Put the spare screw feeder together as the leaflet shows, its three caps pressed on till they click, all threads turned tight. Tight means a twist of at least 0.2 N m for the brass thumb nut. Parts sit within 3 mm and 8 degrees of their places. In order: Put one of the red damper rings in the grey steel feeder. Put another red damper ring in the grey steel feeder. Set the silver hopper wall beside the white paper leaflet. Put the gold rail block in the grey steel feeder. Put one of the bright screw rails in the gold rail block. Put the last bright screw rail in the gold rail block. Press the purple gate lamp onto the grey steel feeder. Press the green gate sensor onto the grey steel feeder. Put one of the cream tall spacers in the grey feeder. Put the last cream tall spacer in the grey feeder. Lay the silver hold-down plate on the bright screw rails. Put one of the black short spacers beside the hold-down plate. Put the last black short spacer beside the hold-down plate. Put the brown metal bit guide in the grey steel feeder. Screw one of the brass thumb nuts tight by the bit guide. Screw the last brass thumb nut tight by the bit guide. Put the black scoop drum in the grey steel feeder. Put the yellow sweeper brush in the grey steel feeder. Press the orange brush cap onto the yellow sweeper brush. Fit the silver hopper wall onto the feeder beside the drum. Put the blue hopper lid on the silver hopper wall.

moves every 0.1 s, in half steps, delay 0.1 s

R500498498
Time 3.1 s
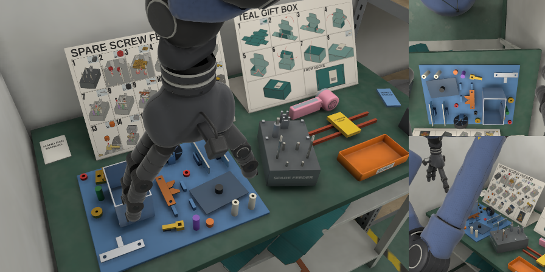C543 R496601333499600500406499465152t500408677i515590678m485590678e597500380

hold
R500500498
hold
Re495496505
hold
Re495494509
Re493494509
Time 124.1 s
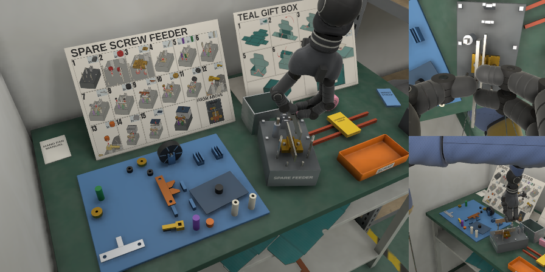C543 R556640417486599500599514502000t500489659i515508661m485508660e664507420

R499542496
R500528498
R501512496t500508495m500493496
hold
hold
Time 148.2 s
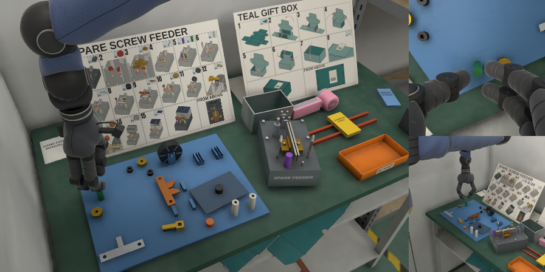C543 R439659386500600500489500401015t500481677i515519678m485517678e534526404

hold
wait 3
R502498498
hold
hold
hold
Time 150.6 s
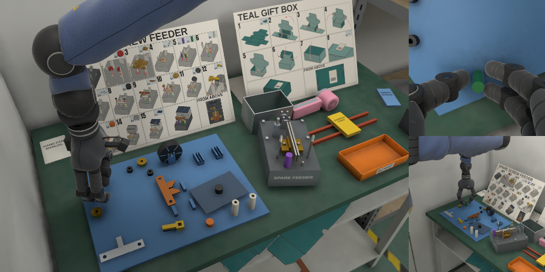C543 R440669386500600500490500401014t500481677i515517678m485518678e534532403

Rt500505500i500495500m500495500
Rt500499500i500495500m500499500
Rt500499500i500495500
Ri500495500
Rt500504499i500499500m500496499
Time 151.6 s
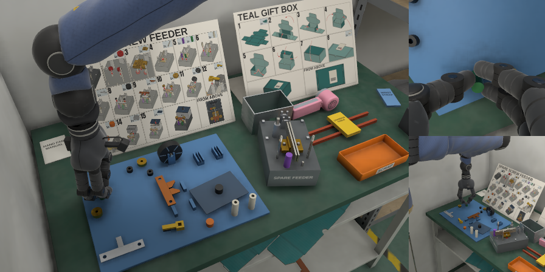C543 R440669386500600500490500401001t500487675i515504674m485516679e534532403

hold
hold
R499482496
R500466498
R502452498e499470506
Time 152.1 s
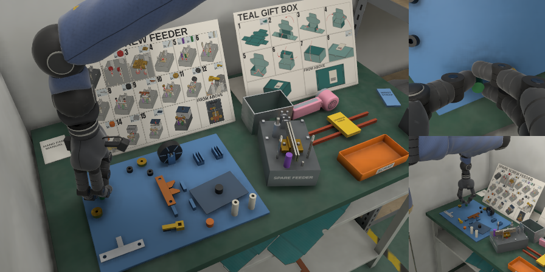C543 R439666386500600500490500400000t500487676i515503674m485516679e535530404

R504440497
R506424499500498500500
R514414500500494500500
R529406502500492500500
R543404504498492498500
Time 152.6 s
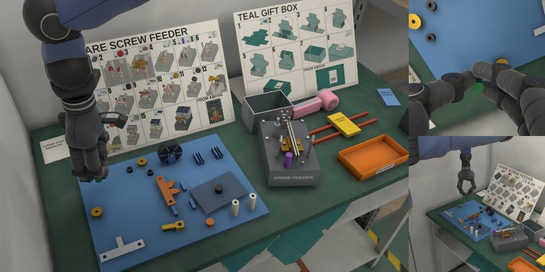C543 R442647386499600501493500400000t500487676i515503674m485516679e541516410

R561416506496492499500e555446535
R577432506498490498500
R592448508498490498500
R598466511498490498500
R605484512496490499500
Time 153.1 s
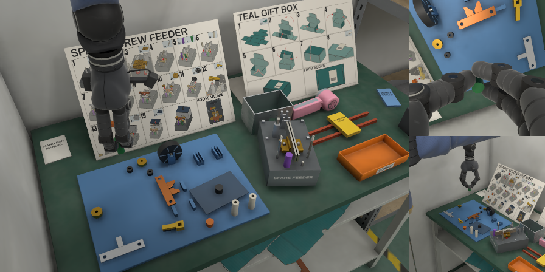C543 R462628389498600499502499400000t500487676i515503674m485516679e563504421

R606492510496492499500e597492531
R606496510498490498500e597492527
R604498510498490498500e600498525
R606500510498490498500m500486494e599500519
R606498510498490500500e605502514
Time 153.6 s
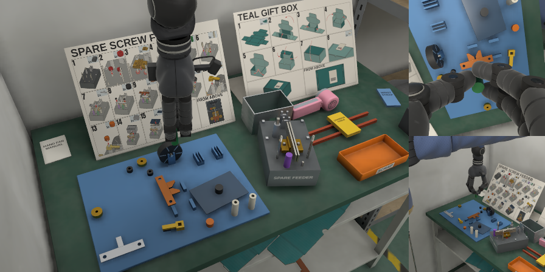C543 R492627393498600497511498401000t500487676i515503674m485516679e591502428

R606498510498492500500e611502511
R607498512498492498500e606502506
R604496510498490498500e607502502
R604498508498490500500e608500495
R604498510498490500500
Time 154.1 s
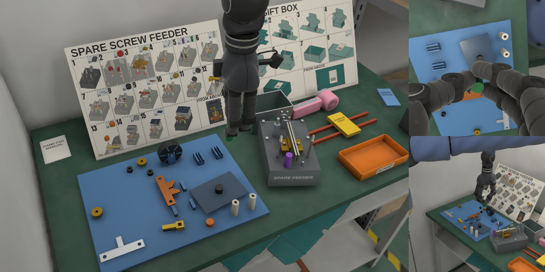C543 R521627396498600496520496402000t500487676i515503674m485516678e622501429

R604498510498492500500
R604500510498492500500
R604504510498492498500
R602510510e605510472
R594522510e599512471
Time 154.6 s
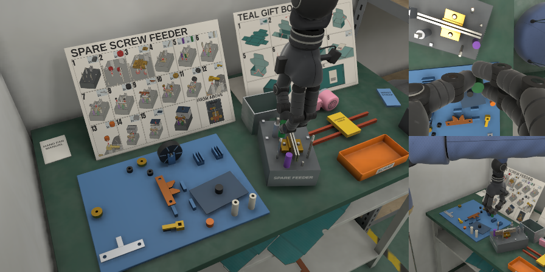C543 R551628400498600494528495404000t500487676i515503674m485516678e654504423

R561546504500500500500e558522480
R528568500e517526494
R506568499
R500556498
R499542496
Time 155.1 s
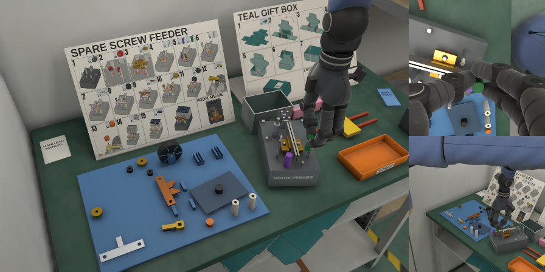C543 R562644402498600493528494404000t500487676i515503674m485516678e658510422

R501528496
R501512496
hold
hold
hold
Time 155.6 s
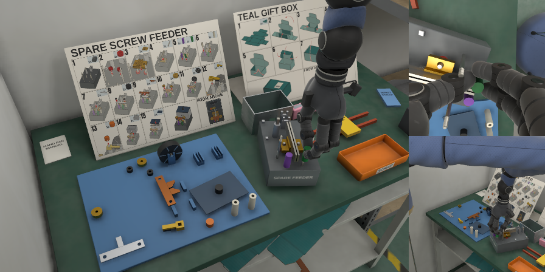C543 R563650402498600494528495404000t500487676i515503674m485516678e658512422

R500500498502500500500t500505498i500501501m500487495
R500504498504500501500t500504499i500502501m500488495
R499502496
R499500496m500488496
R500500498m500489496
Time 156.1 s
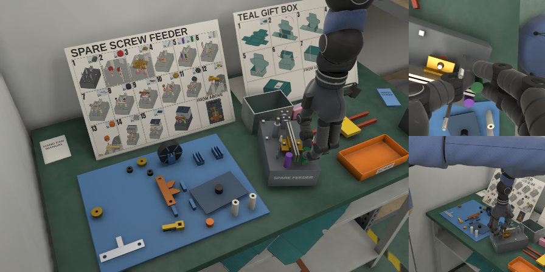C543 R562651402497600495528496404002t500486676i515505675m485515678e658513422

R500502498
R499504496
R499504496
R500502498
Rt500507497
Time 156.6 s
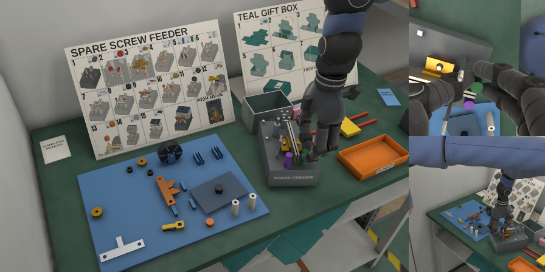C543 R562652402497600495528496404002t500486677i515505675m485515678e657513422

Ri500499500
Rm500488495
Rt500509496i500498499m500486494
R499500496t500515493i500493497m500482492
R499504496t500517492i500492496m500480491
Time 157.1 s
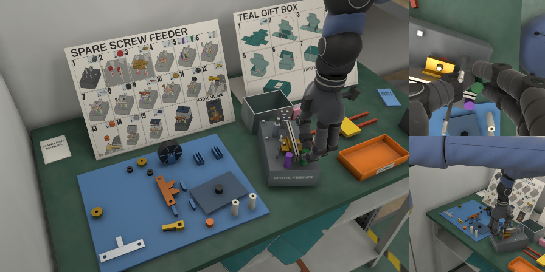C543 R562652402497600495528496404000t500487676i515502674m485515678e657514422

R500506498
R500506498t500517493i500495498m500479491
Rt500517492
R502500498i500495498m500478490
R502504498
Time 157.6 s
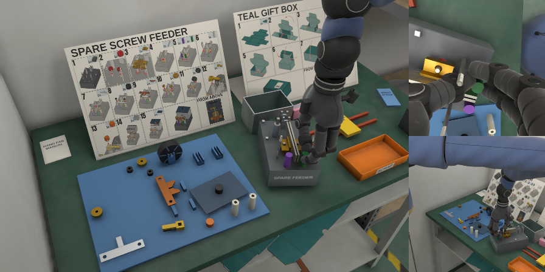C543 R562654402497600495528496404000t500487676i515499673m485516678e657514422

R500506498t500518491i500494497m500476489
R500506498
R500510498t500518492
R502510498
R502512498
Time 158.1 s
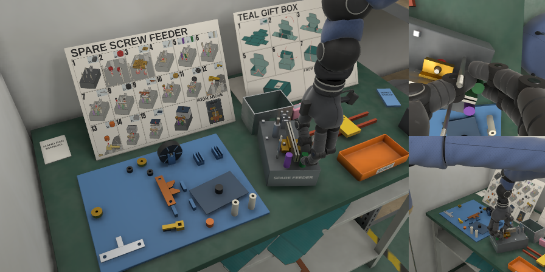C543 R562655402497600495528496404000t500488675i515499673m485516678e657515422

Re494498503
Rt500520490m500479492
hold
hold
R502504498
R502500498
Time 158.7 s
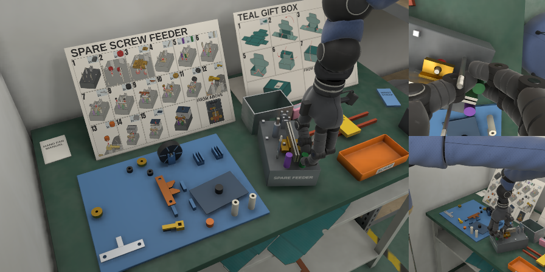C543 R562655402497600495528496404000t500489675i515499673m485517678e656514422

R501496496
R501492496
hold
hold
Rt500515493i500496498m500483494
Rt500505498i500499499m500494498
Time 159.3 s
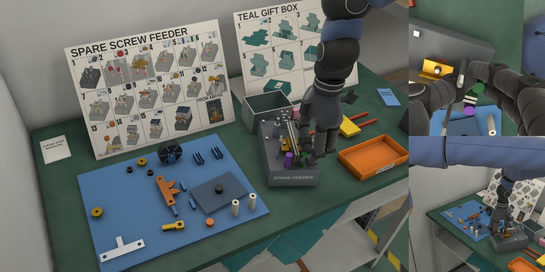C543 R562655402497600495528496404000t500488675i515499673m485517679e656514422

R502494498t500499500i500501500m500501500
Rt500498500i500502500m500502500
Rt500497499i500503500m500503499
Rt500497499i500504500m500503499
hold
Rt500498500m500501500
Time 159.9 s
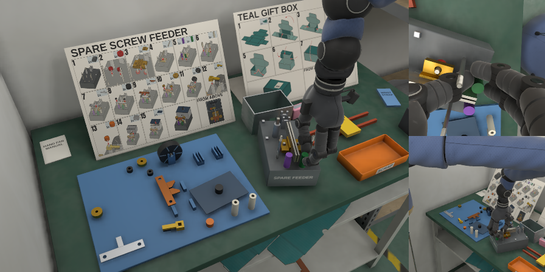C543 R563655402497600495528496404005t500484675i515503673m485521678e656514422

R500494498m500499500
R500484498
R499472496
R499456496
R499442496
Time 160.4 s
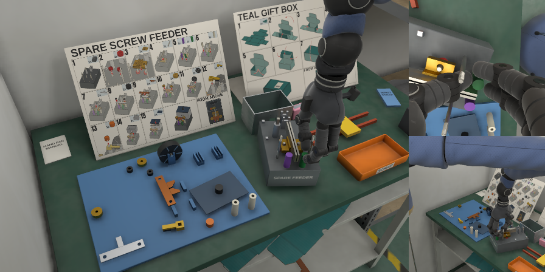C543 R562650402497600496528497404007t500483675i515504673m485520678e658512422

R495430493
R482426488500502498500t500501500
R454444472500514498500t500500501i500508502m500499500e455478514
R423466456501524496500t500499501i500510503m500498500e411484528
R408482450501530496500i500510503e385494532
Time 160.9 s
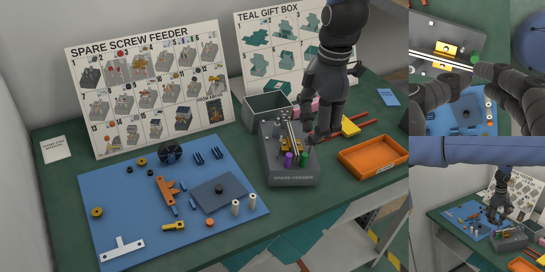C543 R555634398497600496521497402009t500483676i515508675m485520678e650506424

R406492446501532496500t500499501i500507503
R410500446502534498500t500499501
R414508445504534497500e383512516
R418524448504532497500i500501500e380520508
R423542454502532500500i500501500e395530502
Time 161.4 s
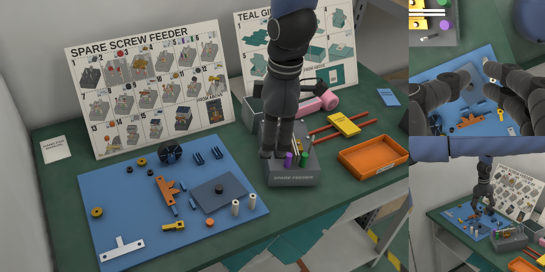C543 R530635384499600499489499401014t500481677i515517678m485518678e614508430

R441558464502528500500
R458566475502522500500
R478566483502512502500
R490556489502504502500
R499542494500502502500
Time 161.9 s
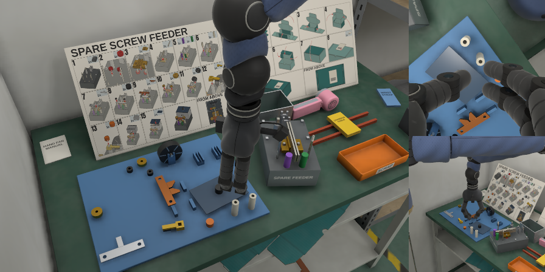C543 R517652377501600501470501405014t500481677i515517678m485518678e597520428

R499528496
R499514496e502506500
hold
hold
hold
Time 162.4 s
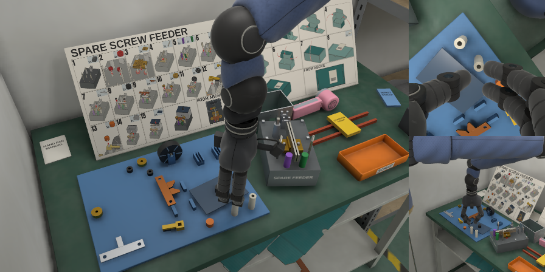C543 R517658376500600500469500405014t500481677i515517678m485518678e597522428

R500506498t500496500i500504500m500503500
R498516498
R496522499
R498526498
R499526496
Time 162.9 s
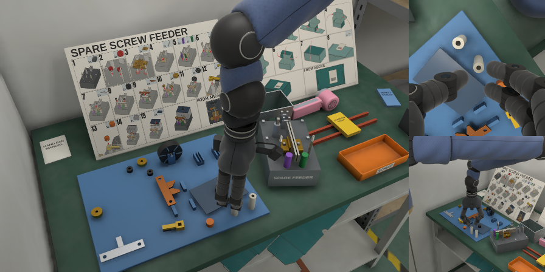C543 R516662376500600500469500405021t500477677i515521678m485521678e596526427

R501522496
R502514498
R500508498
R500504498
hold
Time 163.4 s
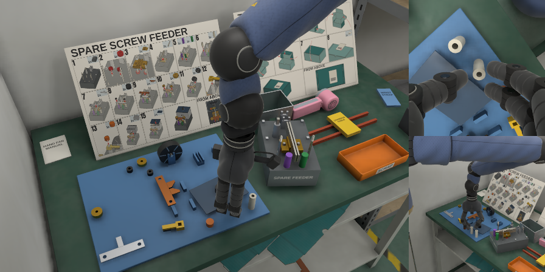C543 R516667376500600500469500405022t500477677i515521678m485521678e595529427

hold
hold
Rt500506500i500495500m500495500
hold
Rt500506500i500495500m500495500
Rt500506500i500495500m500494500
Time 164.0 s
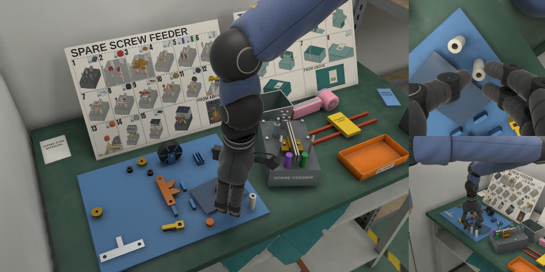C543 R516667376500600500469500405011t500483677i515517678m485517678e595529427

Rt500506500i500495500m500495500
Rt500500499i500500499m500494500
Rt500499499i500500499m500494499
Rt500503499i500497499m500499499
Rt500508498i500494499m500498499
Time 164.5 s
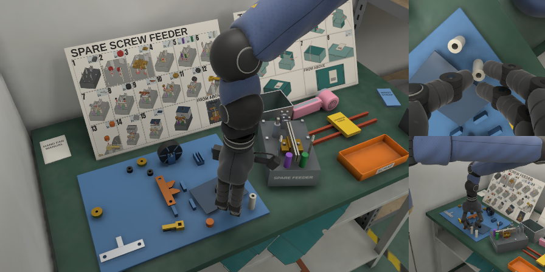C543 R516667376500600500469500405006t500485677i515516678m485509678e596529427

Rt500512496i500491498m500496498
Rt500513495i500488496m500493497
Rt500511495i500487495
Ri500486495
Rt500509496
hold
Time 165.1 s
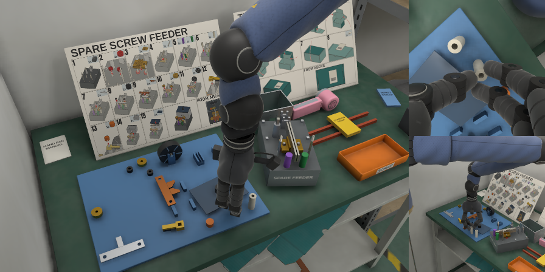C543 R516667376500600500469500405000t500489676i515517679m485504675e596529427

hold
R500492498
R500486498
R500484498
R499482496
R499480496
R500474498
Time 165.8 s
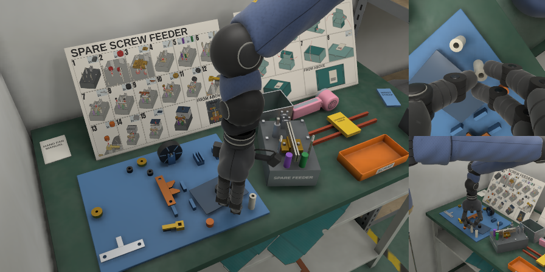C543 R516664376500600500469500405000t500489676i515517679m485504675e596527427

R500462498i500485494e504474503
R500450498
R500434498
R502418500500502498500
R511408509500506498500e529444506
